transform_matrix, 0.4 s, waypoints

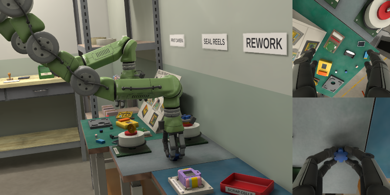R 555 -330 23, 0 0 -100, -27 -96 0, 20, tips 18 -19 147, 18 16 148, -18 18 147, -18 -20 147. L 602 58 166, 0 -1 -100, -96 -27 0, 126, tips 18 74 147, 18 -74 147, -18 -74 147, -18 74 147. Base. Camera -178 -1411 485, 50 85 -18, 85 -51 -8
right matrix: 0.963 -0.269 -0.005 0.555 -0.269 -0.963 0.004 -0.330 -0.005 -0.002 -1.000 0.023; gripper: 0.020; thumb: 0.018 -0.019 0.147; index: 0.018 0.016 0.148; middle: -0.018 0.018 0.147; ring: -0.018 -0.020 0.147
left matrix: 0.268 -0.963 -0.001 0.602 -0.963 -0.268 -0.008 0.058 0.007 0.003 -1.000 0.166; gripper: 0.126; thumb: 0.018 0.074 0.147; index: 0.018 -0.074 0.147; middle: -0.018 -0.074 0.147; ring: -0.018 0.074 0.147
base: 0.000 0.000 0.000

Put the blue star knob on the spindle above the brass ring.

right matrix: 0.963 -0.269 -0.005 0.555 -0.269 -0.963 0.004 -0.330 -0.006 -0.003 -1.000 0.022; gripper: 0.000; thumb: 0.018 -0.006 0.142; index: 0.018 -0.002 0.139; middle: -0.018 0.001 0.140; ring: -0.018 -0.002 0.140
left matrix: 0.261 -0.965 0.001 0.602 -0.965 -0.261 -0.006 0.058 0.006 0.001 -1.000 0.166
